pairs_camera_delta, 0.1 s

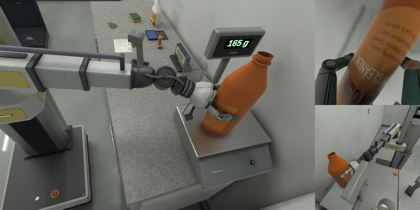R 247 10 585, 92 38 9, 24 -72 65, 86, tips 0 -40 149, 46 34 146, -46 31 146. Camera 660, 12 -63 -77

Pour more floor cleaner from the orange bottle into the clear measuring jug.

position x=-1 y=-1 z=-1 rotation rx=+0.1 ry=+0.2 rz=+0.0 grip=-15 thumb thumb_x=+0 thumb_y=+25 thumb_z=-8 index index_x=-8 index_y=-16 index_z=+0 middle middle_x=+12 middle_y=-21 middle_z=-2
